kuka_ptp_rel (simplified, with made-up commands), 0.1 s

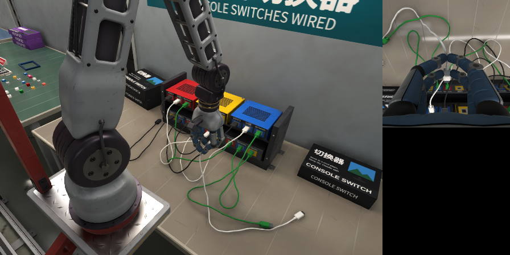R joints 16 13 142 -1 25 -104, 576 -92 973, 1 -1 -100, 1 100 -1, 0, tips 19 -5 147, 18 9 147, -18 14 146, -18 -12 145. Torso joints 464. Base. Camera 66 -386 1481, 66 46 -59, 58 -81 2

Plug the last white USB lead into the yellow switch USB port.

PTP_REL {A1 -3.63, A2 0.06, A3 -0.81, A4 -0.05, A5 0.74, A6 3.67}
